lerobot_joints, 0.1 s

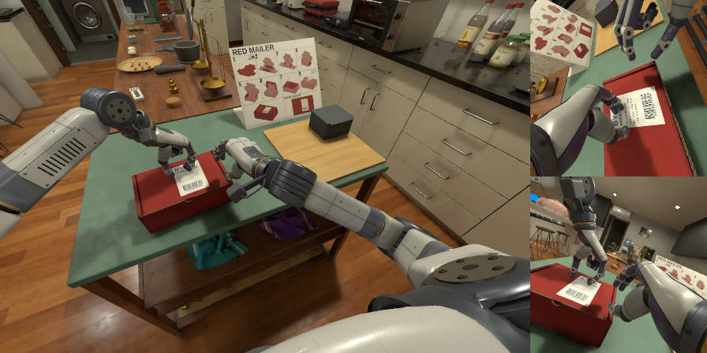R joints 25 37 -34 135 6 -64 57, 528 -97 914, 54 36 -76, 80 4 59, 31, tips 15 24 124, 24 70 125, 6 70 125, -10 40 66, -21 39 60. L joints 77 20 -68 78 81 -76 -12, 604 12 876, -6 14 -99, -40 90 15, 32, tips 15 -23 125, 24 -71 125, 6 -70 125, -10 -40 66, -22 -39 59. Torso joints 576. Base. Camera 121 -33 1288, 63 -28 -72, -40 -91 0
{"right_j1.pos": 25.1, "right_j2.pos": 36.9, "right_j3.pos": -34.3, "right_j4.pos": 135.3, "right_j5.pos": 6.3, "right_j6.pos": -63.7, "right_j7.pos": 56.7, "right_grip.pos": 33, "right_thumb_x.pos": 15.0, "right_thumb_y.pos": 23.5, "right_thumb_z.pos": 124.4, "right_index_x.pos": 23.8, "right_index_y.pos": 69.8, "right_index_z.pos": 125.3, "right_middle_x.pos": 6.4, "right_middle_y.pos": 69.7, "right_middle_z.pos": 125.4, "right_ring_x.pos": -9.8, "right_ring_y.pos": 39.9, "right_ring_z.pos": 66.2, "right_little_x.pos": -21.4, "right_little_y.pos": 38.7, "right_little_z.pos": 59.9, "left_j1.pos": 77.2, "left_j2.pos": 20.3, "left_j3.pos": -68.3, "left_j4.pos": 78.1, "left_j5.pos": 80.5, "left_j6.pos": -76.2, "left_j7.pos": -12.3, "left_grip.pos": 33, "left_thumb_x.pos": 15.2, "left_thumb_y.pos": -23.3, "left_thumb_z.pos": 124.7, "left_index_x.pos": 23.7, "left_index_y.pos": -70.5, "left_index_z.pos": 124.8, "left_middle_x.pos": 6.4, "left_middle_y.pos": -70.3, "left_middle_z.pos": 124.6, "left_ring_x.pos": -9.7, "left_ring_y.pos": -40.1, "left_ring_z.pos": 65.7, "left_little_x.pos": -21.5, "left_little_y.pos": -39.4, "left_little_z.pos": 59.0, "t1.pos": 575.5, "forward.pos": 0.0, "left.pos": 0.0, "turn_left.pos": 0.0}

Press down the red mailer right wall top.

{"right_j1.pos": 33.7, "right_j2.pos": 39.3, "right_j3.pos": -31.0, "right_j4.pos": 126.1, "right_j5.pos": 32.9, "right_j6.pos": -66.4, "right_j7.pos": 54.6, "right_grip.pos": 33, "right_thumb_x.pos": 15.1, "right_thumb_y.pos": 24.1, "right_thumb_z.pos": 124.3, "right_index_x.pos": 23.8, "right_index_y.pos": 69.8, "right_index_z.pos": 125.3, "right_middle_x.pos": 6.4, "right_middle_y.pos": 69.7, "right_middle_z.pos": 125.4, "right_ring_x.pos": -9.9, "right_ring_y.pos": 39.9, "right_ring_z.pos": 66.2, "right_little_x.pos": -21.0, "right_little_y.pos": 39.2, "right_little_z.pos": 59.6, "left_j1.pos": 76.9, "left_j2.pos": 20.1, "left_j3.pos": -69.0, "left_j4.pos": 77.1, "left_j5.pos": 80.2, "left_j6.pos": -76.6, "left_j7.pos": -12.8, "left_grip.pos": 35, "left_thumb_x.pos": 15.1, "left_thumb_y.pos": -22.9, "left_thumb_z.pos": 124.7, "left_index_x.pos": 23.6, "left_index_y.pos": -73.3, "left_index_z.pos": 125.6, "left_middle_x.pos": 6.5, "left_middle_y.pos": -72.0, "left_middle_z.pos": 125.4, "left_ring_x.pos": -9.8, "left_ring_y.pos": -40.3, "left_ring_z.pos": 65.0, "left_little_x.pos": -21.8, "left_little_y.pos": -39.5, "left_little_z.pos": 58.4, "t1.pos": 574.9, "forward.pos": 0.0, "left.pos": 0.1, "turn_left.pos": 0.0}
